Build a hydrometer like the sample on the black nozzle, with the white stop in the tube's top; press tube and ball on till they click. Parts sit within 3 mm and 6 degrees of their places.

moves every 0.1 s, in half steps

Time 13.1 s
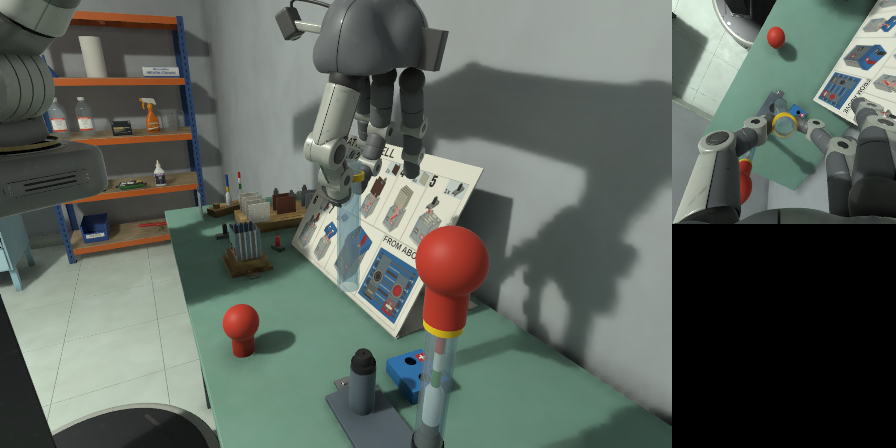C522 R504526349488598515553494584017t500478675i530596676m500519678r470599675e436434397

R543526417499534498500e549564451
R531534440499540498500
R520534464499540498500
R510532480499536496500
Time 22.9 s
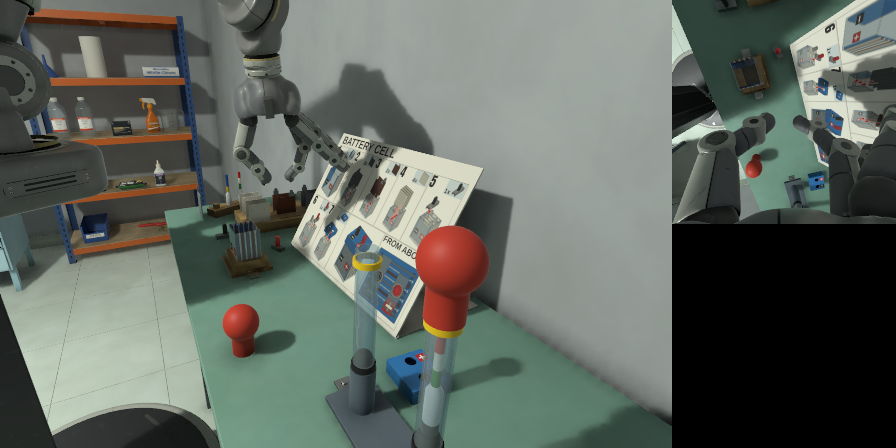C522 R472543428505598519598492518023t500476676i530625657m500522678r470622659e394412428

R457506597502508499500r500503497e457492509
R457506597502508499500e464496511
R460508599500508500500
R460508599500508500500r500504496
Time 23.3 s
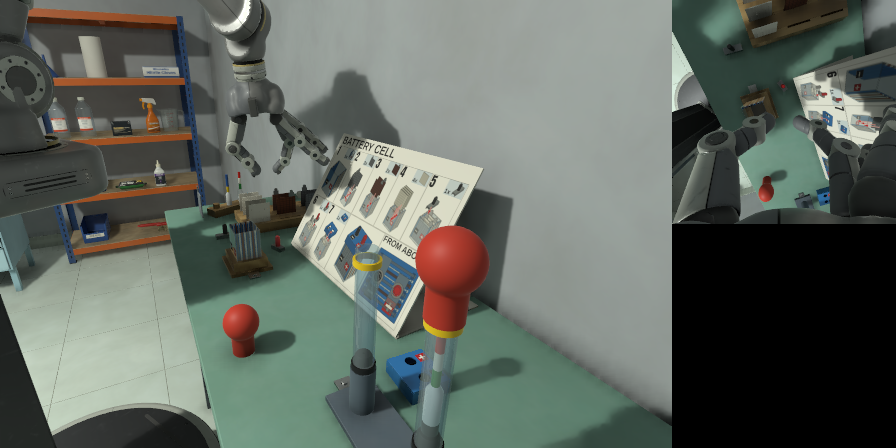C522 R461545452507598518599491511023t500476676i530625657m500523678r470622660e385410430

R457510597503510501500r500504496
R457510595503510501500
R459510597500508500500
R460512599500508500500
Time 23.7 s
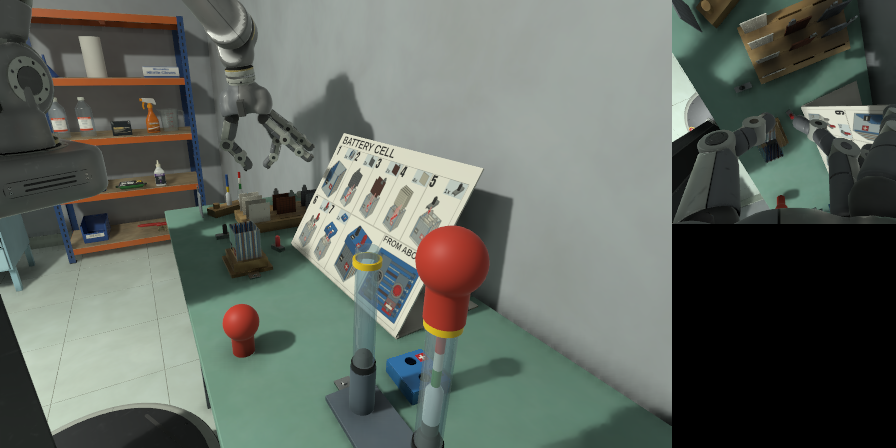C522 R452548474508598517600492504023t500476676i530625657m500523678r470622659e380411436

R457514597502508499500
R459514597502508499500
R459514595500508500500e469522556
R459514597500508500500e466526557
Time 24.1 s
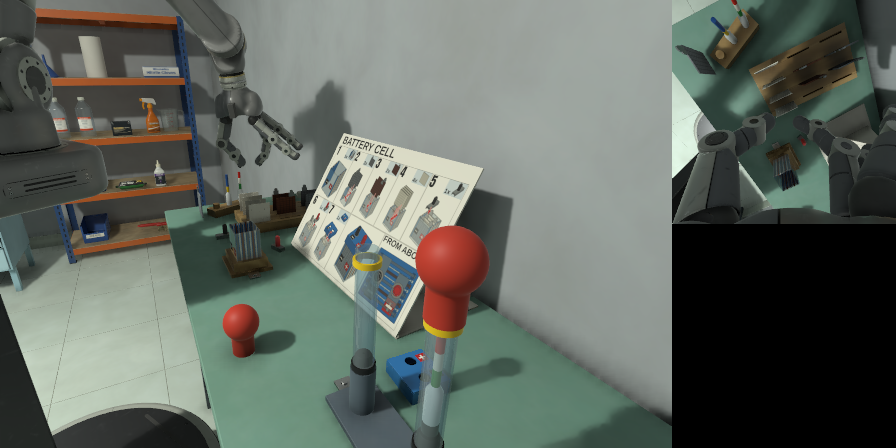C522 R443551496509598516600491497023t500476676i530625657m500523678r470622659e374415448

R457516597503508501500e467528554
R459518595503508501500e467530554
R461518594502508499500
R462516592502508499500
